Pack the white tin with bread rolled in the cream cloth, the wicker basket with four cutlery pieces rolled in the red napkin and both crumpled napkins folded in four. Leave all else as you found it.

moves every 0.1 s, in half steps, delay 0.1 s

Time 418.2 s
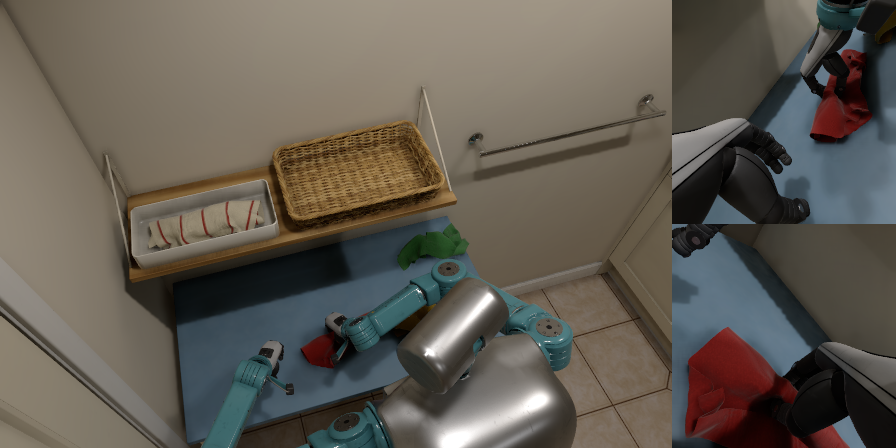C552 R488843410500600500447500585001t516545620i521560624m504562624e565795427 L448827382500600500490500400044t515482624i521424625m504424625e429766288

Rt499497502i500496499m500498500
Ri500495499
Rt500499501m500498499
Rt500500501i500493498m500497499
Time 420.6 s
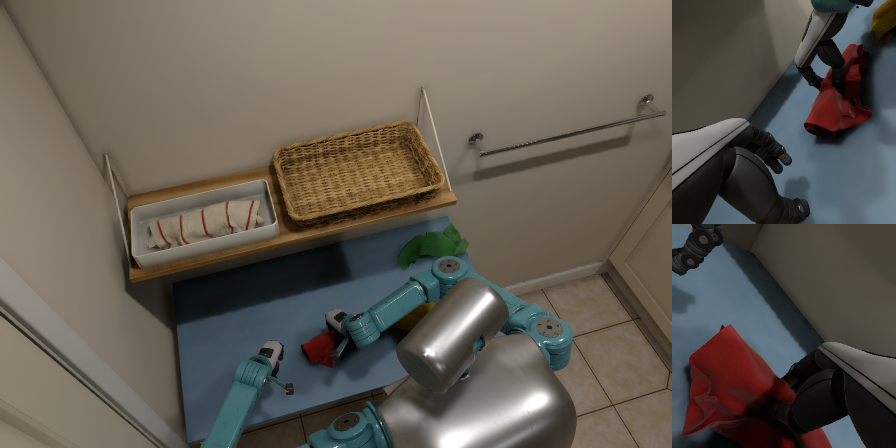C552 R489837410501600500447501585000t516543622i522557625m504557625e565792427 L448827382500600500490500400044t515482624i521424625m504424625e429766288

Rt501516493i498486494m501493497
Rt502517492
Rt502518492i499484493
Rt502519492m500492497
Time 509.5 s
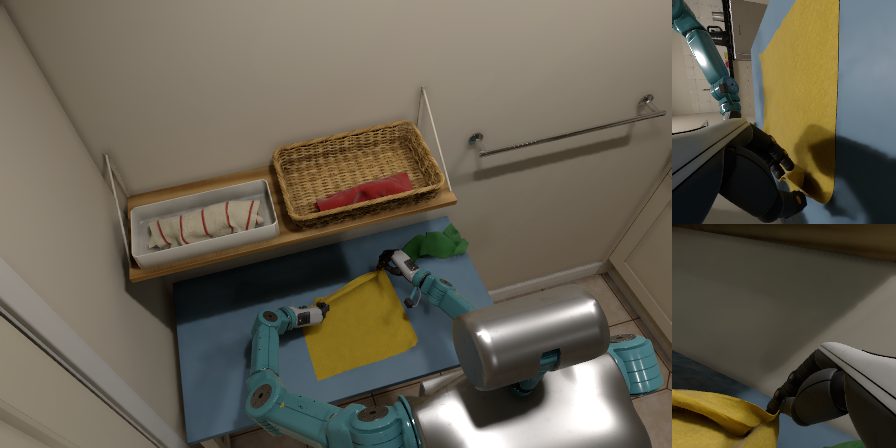C552 R523836467437569536475438574000t509551621i520540622m503557629e595789379 L469841433501570572400500501027t515474624i521433625m504432625e456775339

L501488488
L500484484i500499500
L503482482t500501500m500499500
L501482482
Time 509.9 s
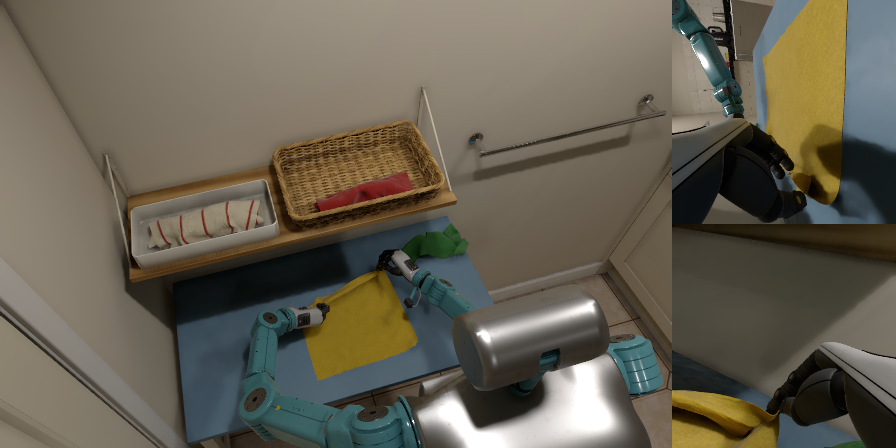C552 R523836467437569536475438574000t509551621i520540622m503557629e595790379 L470838430501570572400500501027t515474624i521432625m504432625e452773335

L499480483i500499500m500499500
L497478487t500501500m500499500
L498478491t500502500i500498500m500498500
L495478495498498499500
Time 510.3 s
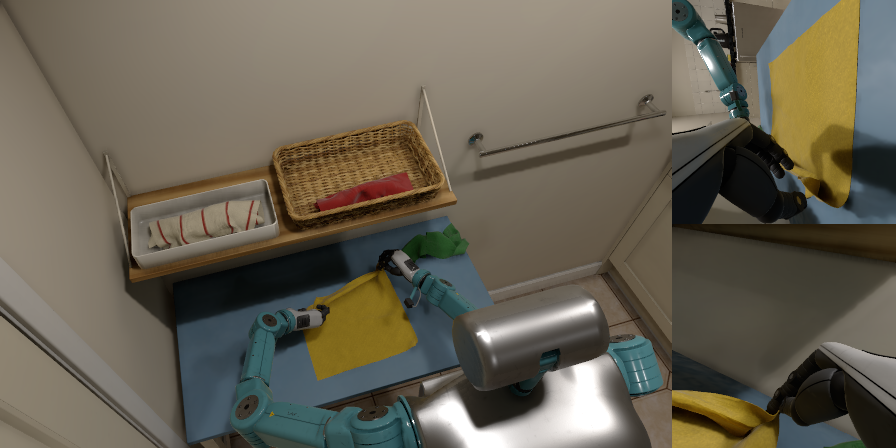C552 R523836467437569536475438574000t509551621i520540622m503557629e595790379 L469834427501570572400500501030t515476624i521431625m504431625e449771331

L492478498494496498500t500502500i500498500m500498500
L489476501490492497500
L490476506484488498500t500502500i500498500m500498500
L490478507480484497500t500502500m500498500
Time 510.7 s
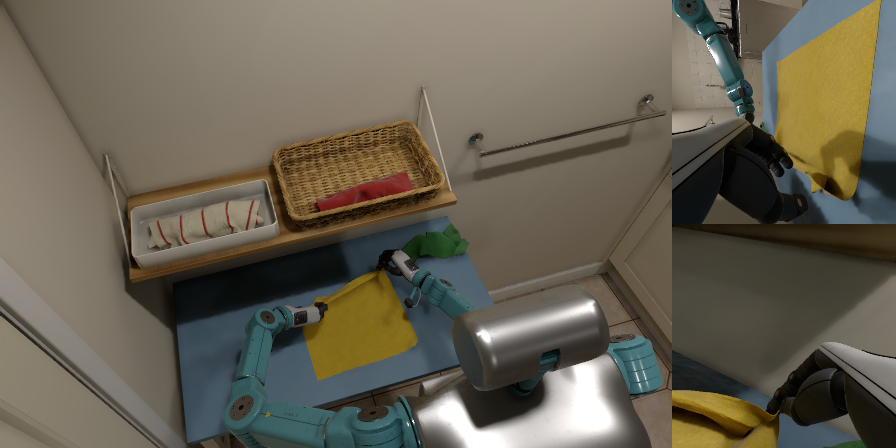C552 R523836467437569536475438574000t509551621i520540622m503557629e595790379 L467829427498575566400501495034t515477624i521429625m504428625e446767331

L489480509476482495500t500503500i500498500m500498500
L489482511474480497500i500498500m500498500
L490482514474480497500t500502500i500498500m500498500
L490484514474480495500t500502500i500498500m500498500e502472532
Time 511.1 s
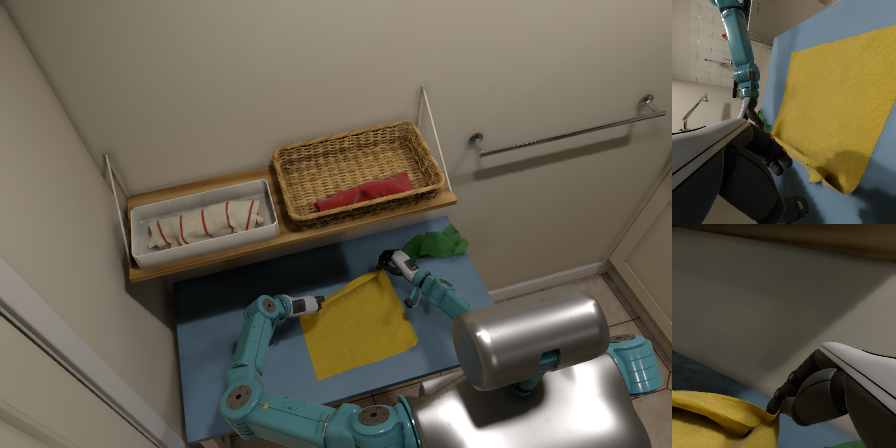C552 R523836467437569536475438574000t509551621i520540622m503557629e595790379 L465826429492585551402502481039t515480624i521426625m504426625e445762335

L489488516476482496500t500502500i500498500m500498500
L487488517476482496500t500502500
L489490516478484496500
L493494510486490498500
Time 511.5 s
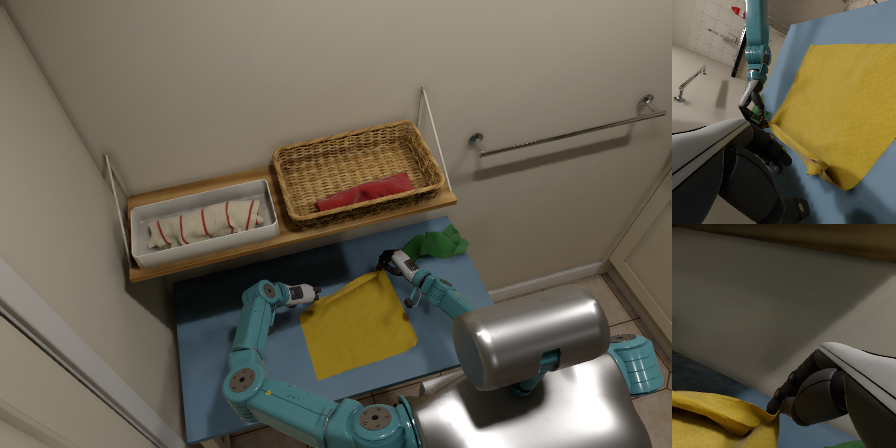C552 R523836467437569536475438574000t509551621i520540622m503557629e595789379 L462823432489593535405501468043t515482624i521424625m504424625e447758343

hold
hold
hold
hold
L502502501501492498500
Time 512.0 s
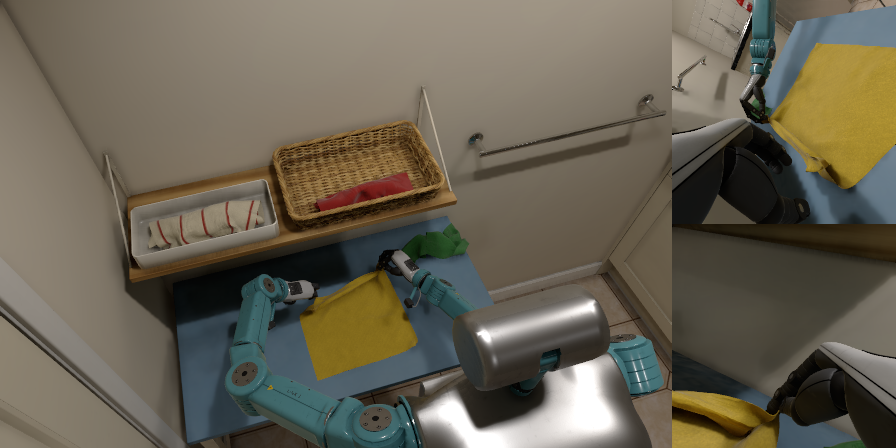C552 R523836467437569536475438574000t509551621i520540622m503557629e595789379 L462823432489594532406500466043t515482624i521424625m504424625e448757344

L504502501499484498500
L506502502499480496500
L505502504499478496500
L505504504499478496500
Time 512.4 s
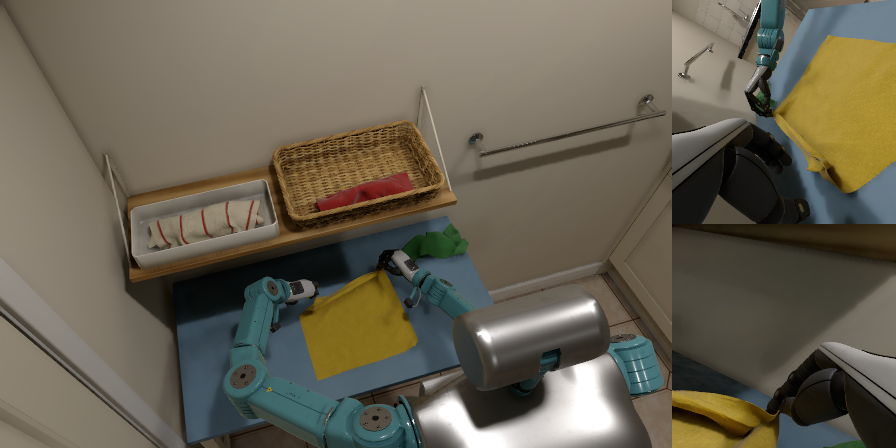C552 R523836467437569536475438574000t509551621i520540622m503557629e595789379 L463824432487595530411502454043t515482624i521424625m504424625e447757342

L505504504499478496500t500499500i500501500m500501500
L505504504499478496500
L505504504499476496500
L505504504500476494500
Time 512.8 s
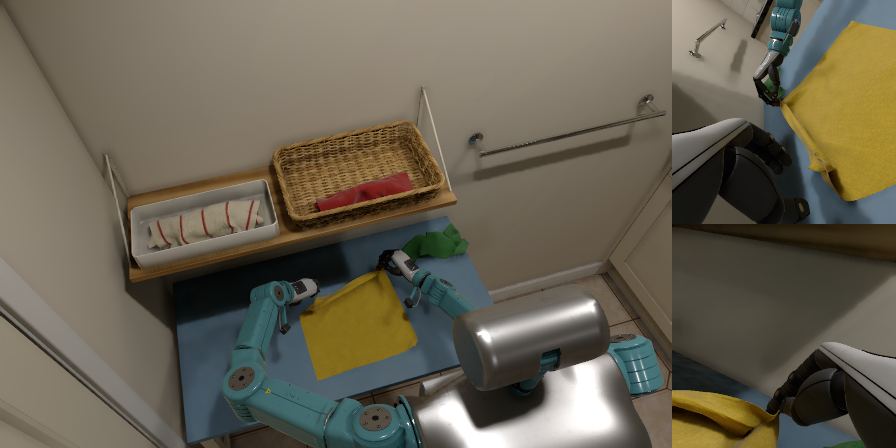C552 R523836467437569536475438574000t509551621i520540622m503557629e595789379 L464825433485595527420504440042t515482624i521425625m504425625e446757341

L505504504500474494500t500499500i500501500
L507506504499472496500m500501500e494486500
L507504506497470495500
L507504504498470493500
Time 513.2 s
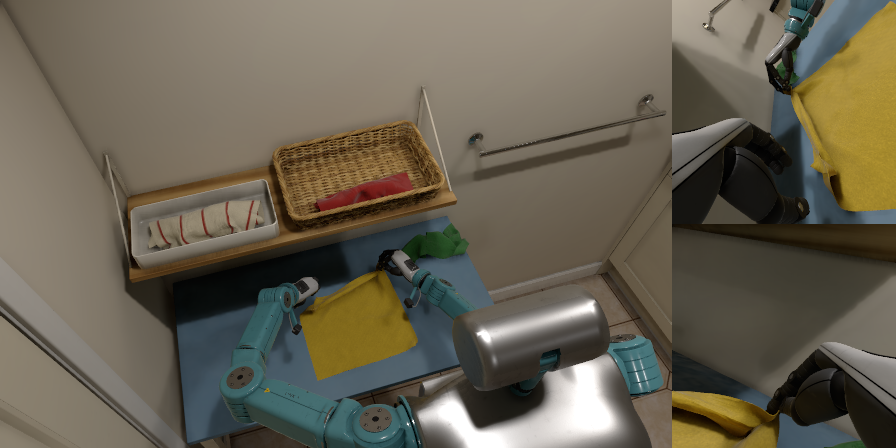C552 R523836467437569536475438574000t509551621i520540622m503557629e595790379 L465826434484596523434507425040t515481624i521426625m504426625e445755341

L507504504498468491500i500501500
L507506504498466491500t500499500m500501500
L509506505498466493500t501500500m499500500
L509506505498466493500t500496500i500503500m500501500
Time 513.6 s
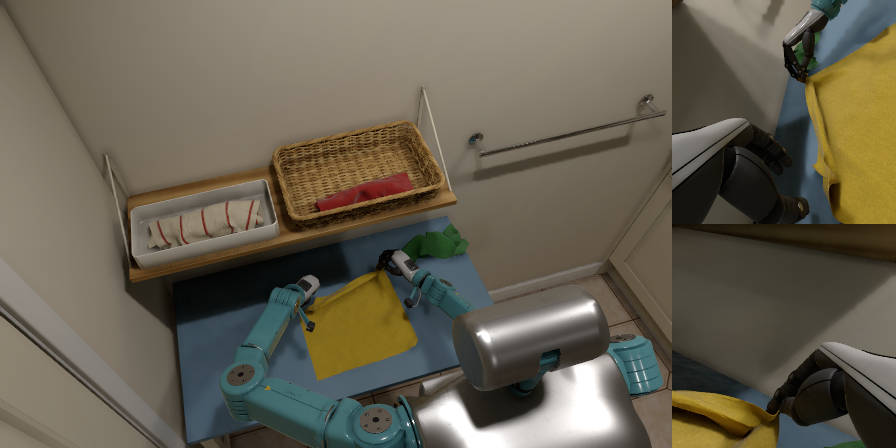C552 R523836467437569536475438574000t509551621i520540622m503557629e595789379 L467827434484597518453508412039t515480624i521427625m504426625e445755341

L509506507500464494500t500499500i500501500
L509506507498462491500t500496500i500503500m500502500
L507506506498462491500t500500499i499500500m501500500
L507506506498464493500t499500500i500499500m500501500
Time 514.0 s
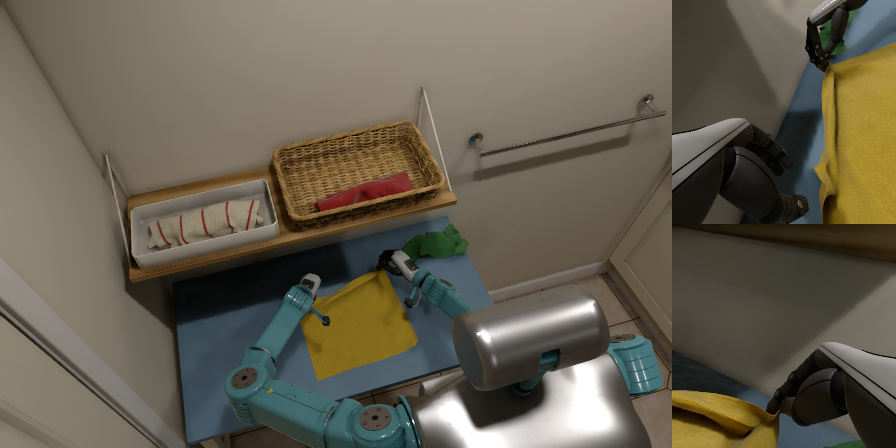C552 R523836467437569536475438574000t509551621i520540622m503557629e595789379 L469828435486598512479509403034t515478624i521429625m504427625e447760341

L507506504500464494500t500501500i500499500
L507504504500464494500
L507506504498466493500
L507506506498468493500t500496500i500503500m500501500
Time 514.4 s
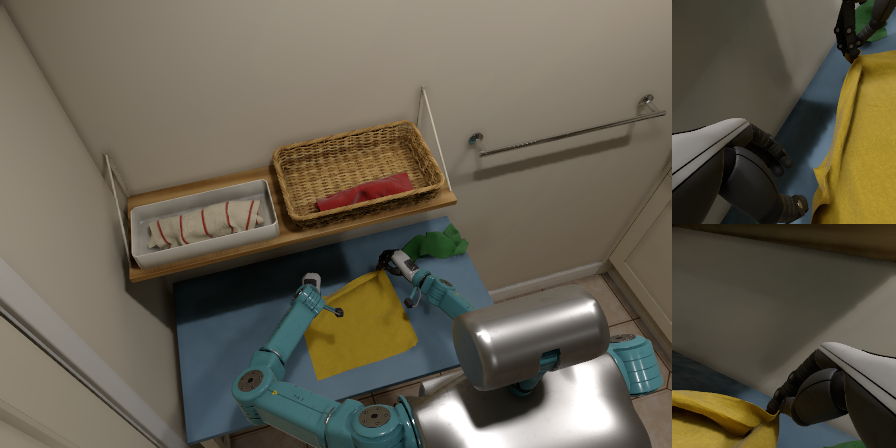C552 R523836467437569536475438574000t509551621i520540622m503557629e595789379 L470829436488599508505508400035t515478624i521428625m504428625e451765342

L507506506500468494500t500499500i500501500
L505504504500468494500t500497500i500503500m500501500e517510515
L505506504498470493500t500501500i500501500
L505504504497472495500i500499500
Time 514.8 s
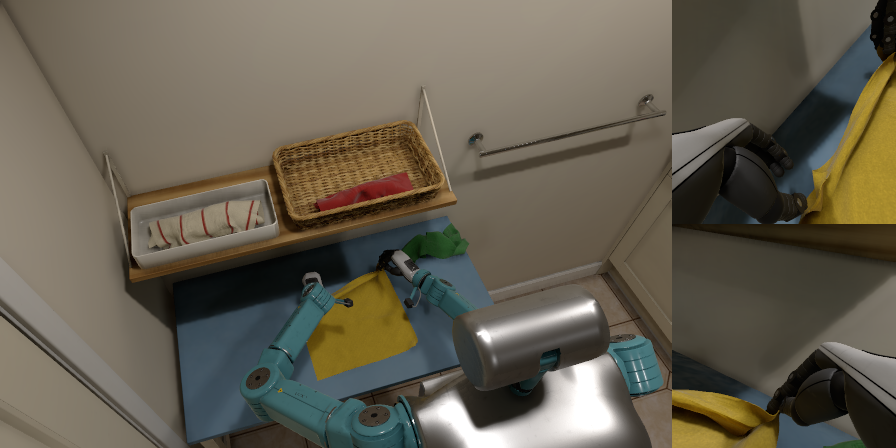C552 R523836467437569536475438574000t509551621i520540622m503557629e595789379 L471830437492600505528507404031t515476624i521431625m504429625e454768345

L505506504499472496500t500501500i500499500
L505504504499474496500
L505504504499476496500
L505504504499478496500t500496500i500503500m500501500
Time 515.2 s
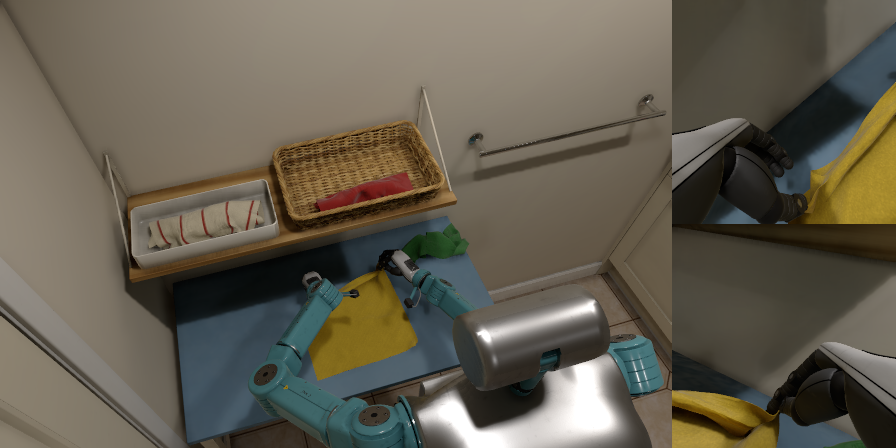C552 R523836467437569536475438574000t509551621i520540622m503557629e595789379 L473831438495600502546504411032t515477624i521430625m504429625e458770348

L505504504499478496500t500499500i500501500
L505504504499478496500
L503504503499478496500
L504504501499480496500
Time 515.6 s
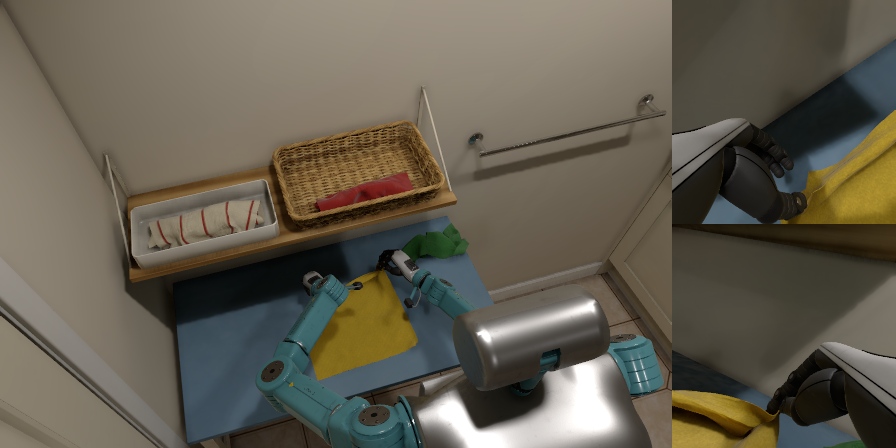C552 R523836467437569536475438574000t509551621i520540622m503557629e595789379 L474832438498600501560502420030t515476624i521431625m504430625e462772351

L504504501499482496500
L504502501499490498500
hold
hold
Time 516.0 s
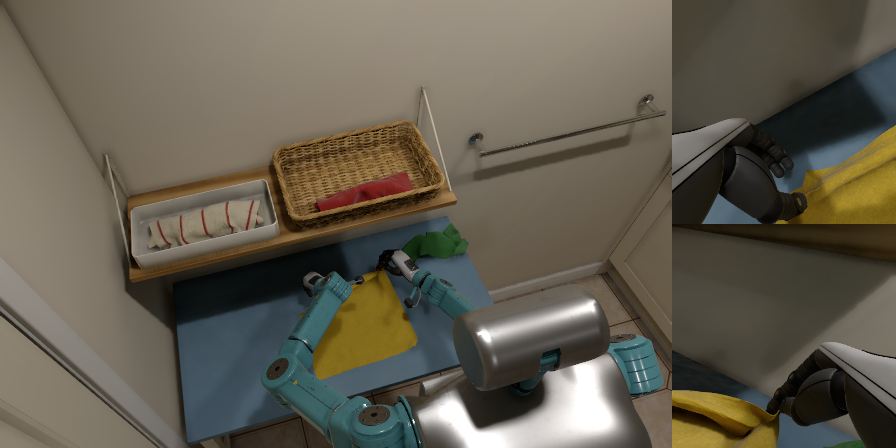C552 R523836467437569536475438574000t509551621i520540622m503557629e595789379 L474833439500600500566500425030t515476624i521431625m504430625e463773352

L500500500500500500500
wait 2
L500510500
L502520501
L504530501
L504532501e509506507
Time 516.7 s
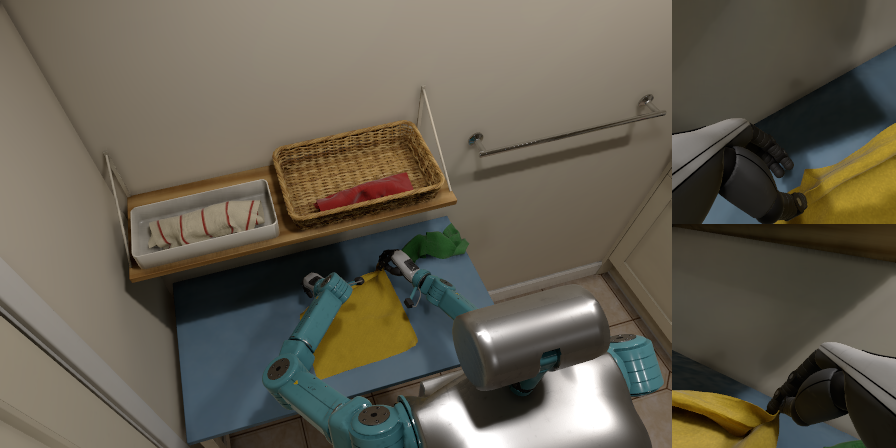C552 R523836467437569536475438574000t509551621i520540622m503557629e595789379 L475835439500600500566500425030t515476624i521431625m504430625e465774352

L502530501
L501524502
L502514501
L500506500
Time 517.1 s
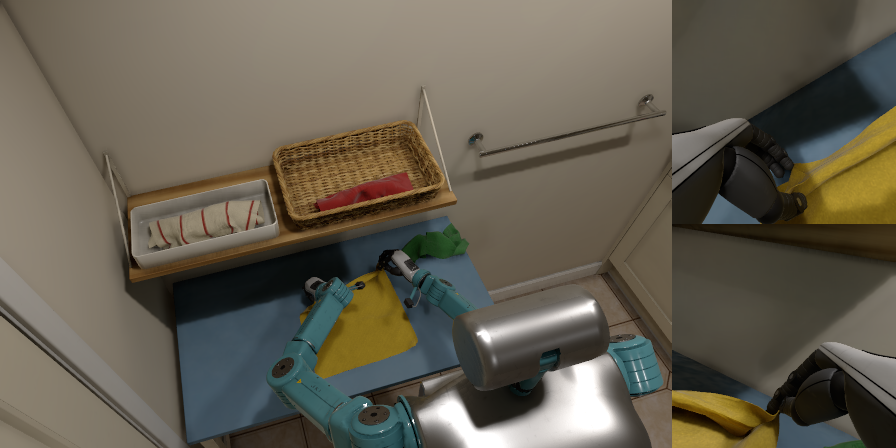C552 R523836467437569536475438574000t509551621i520540622m503557629e595789379 L475841439500600500566500425030t515476624i521431625m504430625e466775353

hold
L500500500
hold
Lt500496500i500505500m500504500
Lm500505500
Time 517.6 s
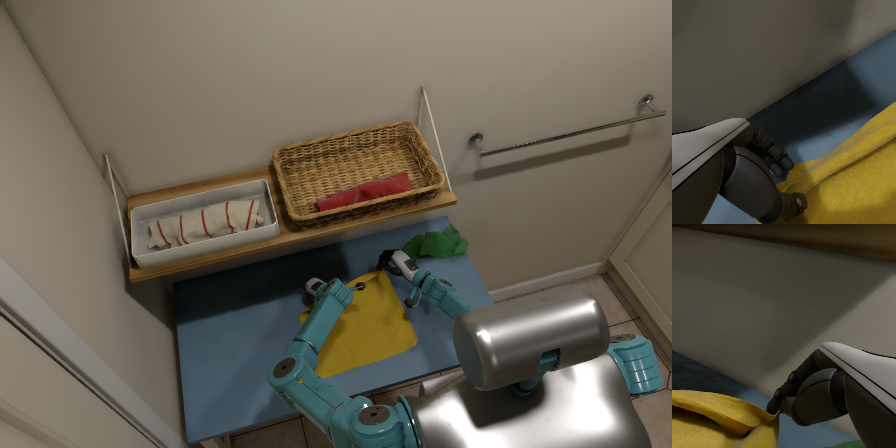C552 R523836467437569536475438574000t509551621i520540622m503557629e595789379 L475842439500600500566500425029t515475624i521432626m504431625e466775353

Lt500496500i500506500m500505500
Lt500496500i500506500m500505500
Lt500496500i500506500m500505500
Lt500496500i500506500m500505500
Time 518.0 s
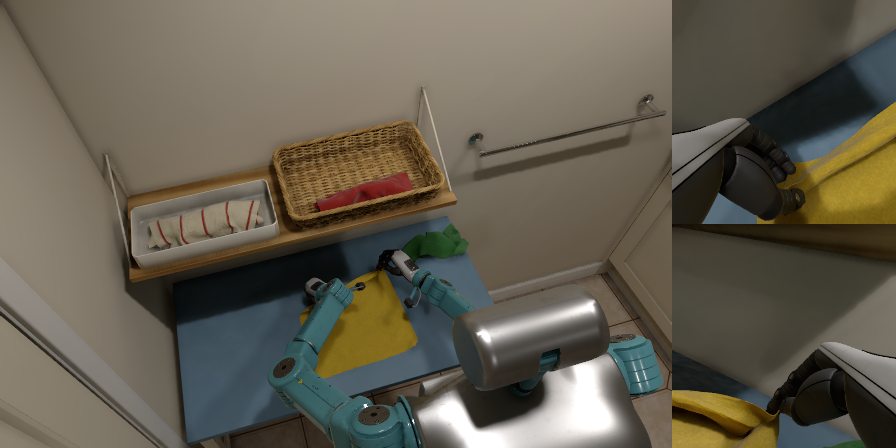C552 R523836467437569536475438574000t509551621i520540622m503557629e595789379 L475842439500600500566500425016t515470624i521440626m504438625e466775353

Lt500496500i500506500m500505500
Lt500496500i500506500m500505500
Lt500496500i500506500m500505500
Lt500496500m500505500
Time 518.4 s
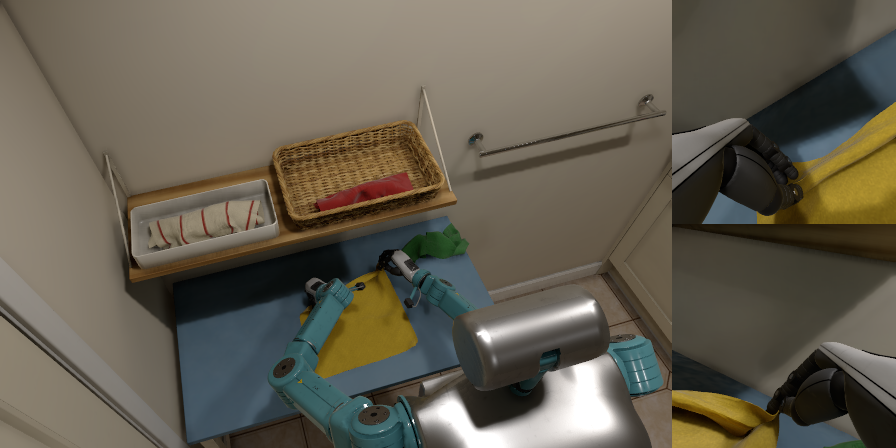C552 R523836467437569536475438574000t509551621i520540622m503557629e595789379 L475842439500600500566500425005t516465624i521447626m504444625e466775353

Lt500496500i500503499m500505500
Lt500496500i500505498m500505500
Lt500495500m500505500
Lt500495500i500504499m500505500
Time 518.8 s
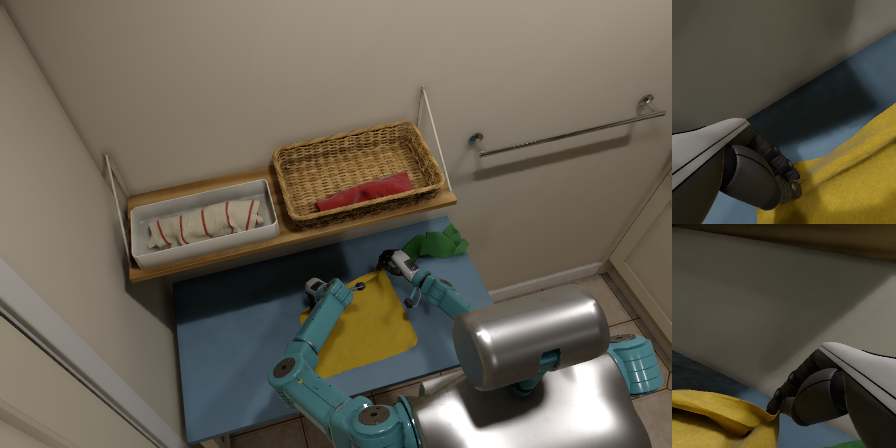C552 R523836467437569536475438574000t509551621i520540622m503557629e595789379 L475842439500600500566500425000t515462625i521450625m504450626e466775353

Lt500493500
Lt500492499
Lt501485495i498509497m500505497
Lt503471487i497519492m501510494
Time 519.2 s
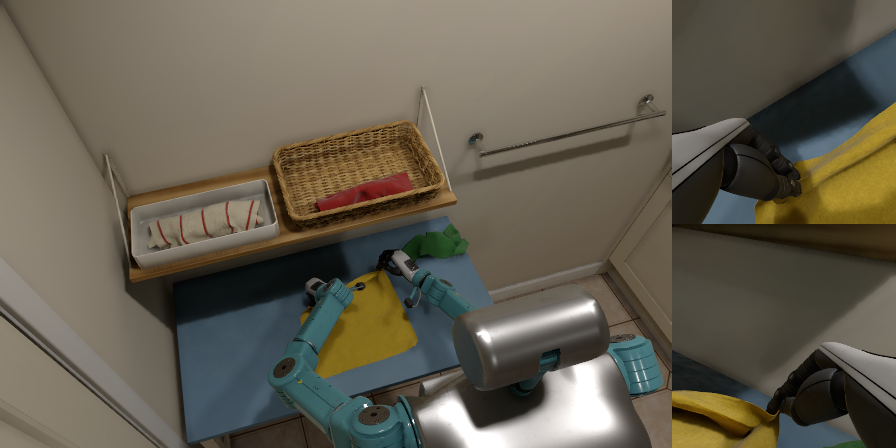C552 R523836467437569536475438574000t509551621i520540622m503557629e595789379 L475842439500600500566500425000t515460626i521450626m504452626e466775353

Lt505460477i496527485m502514491
hold
hold
hold
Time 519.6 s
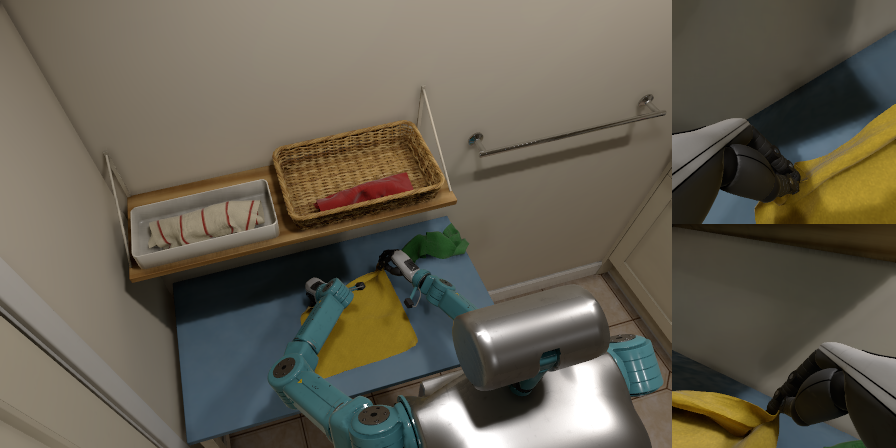C552 R523836467437569536475438574000t509551621i520540622m503557629e595789379 L475842439500600500566500425000t515457625i522451625m504454625e466775353

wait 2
L498498499500506500500
R500498500 L496494501500512500500
R500496500 L494492500500516500500
R501496498 L494492500500516500500
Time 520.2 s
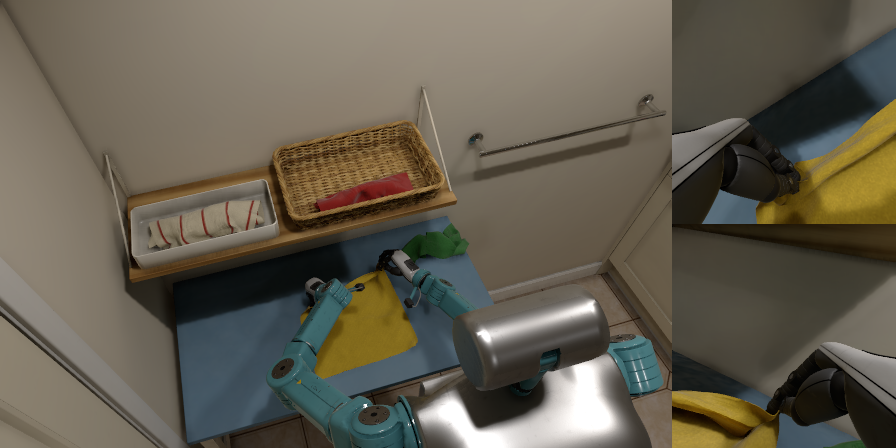C552 R523836467437569536475438574000t509551621i520540622m503557629e595790379 L475841439500600500562500422000t515457625i522451625m504454625e465775352

R501498498 L494492500500516500500
R501496498 L494492500500518500500
R500494500e514506502 L494492500500518500500
R501494498e516506502 L494490500500518500500
